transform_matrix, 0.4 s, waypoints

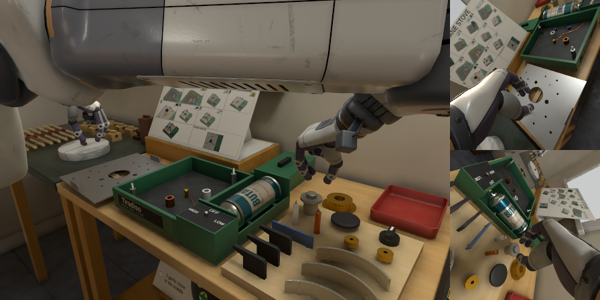R 476 -433 919, 33 -3 -94, 28 96 7, 21, tips 15 28 124, 23 64 125, 6 64 124, -10 40 66, -21 39 60. L 485 185 932, 0 -1 -100, -63 78 -1, 24, tips 15 -27 124, 24 -66 125, 7 -67 125, -10 -40 66, -21 -39 59. Base. Camera -119 -509 1186, 85 40 -34, 41 -91 -3
right matrix: -0.901 0.277 0.333 0.476 0.285 0.958 -0.027 -0.433 -0.327 0.071 -0.942 0.919; gripper: 0.021; thumb: 0.015 0.028 0.124; index: 0.023 0.064 0.125; middle: 0.006 0.064 0.124; ring: -0.010 0.040 0.066; little: -0.021 0.039 0.060
left matrix: -0.779 -0.627 0.002 0.485 -0.627 0.779 -0.005 0.185 0.002 -0.005 -1.000 0.932; gripper: 0.024; thumb: 0.015 -0.027 0.124; index: 0.024 -0.066 0.125; middle: 0.007 -0.067 0.125; ring: -0.010 -0.040 0.066; little: -0.021 -0.039 0.059
base: 0.000 0.000 0.000

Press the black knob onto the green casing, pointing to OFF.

right matrix: -0.953 0.296 0.060 0.476 0.296 0.955 -0.013 -0.552 -0.061 0.005 -0.998 0.909; gripper: 0.019; thumb: 0.015 0.029 0.125; index: 0.024 0.065 0.125; middle: 0.006 0.065 0.125; little: -0.022 0.039 0.060
left thumb: 0.015 -0.027 0.125; index: 0.024 -0.066 0.126
